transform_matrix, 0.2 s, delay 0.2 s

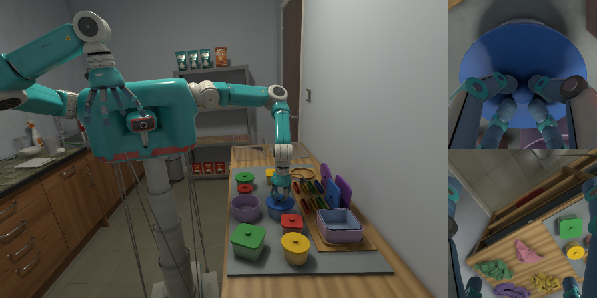R 355 0 1386, 0 0 -100, 0 100 0, 126, tips 0 -73 123, 72 0 123, 0 72 123, -72 0 123. L 203 531 935, -4 -5 -100, 99 14 -5, 20, tips 0 17 123, 16 0 123, 0 -17 123, -17 0 123. Base. Camera 1001 215 1485, -93 11 -34, 15 99 -9
right matrix: -1.000 0.000 -0.001 0.355 0.000 1.000 -0.001 0.000 0.001 -0.001 -1.000 1.386; gripper: 0.126; thumb: 0.000 -0.073 0.123; index: 0.072 0.000 0.123; middle: 0.000 0.072 0.123; ring: -0.072 0.000 0.123
left matrix: -0.141 0.989 -0.039 0.203 0.989 0.139 -0.050 0.531 -0.044 -0.045 -0.998 0.935; gripper: 0.020; thumb: 0.000 0.017 0.123; index: 0.016 0.000 0.123; middle: 0.000 -0.017 0.123; ring: -0.017 0.000 0.123
base: 0.000 0.000 0.000

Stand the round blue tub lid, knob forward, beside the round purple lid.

left matrix: -0.142 0.989 -0.038 0.203 0.989 0.140 -0.049 0.531 -0.043 -0.044 -0.998 0.930; gripper: 0.000; thumb: 0.000 0.005 0.118; index: 0.000 0.000 0.115; middle: 0.000 0.000 0.114; ring: -0.001 0.000 0.115
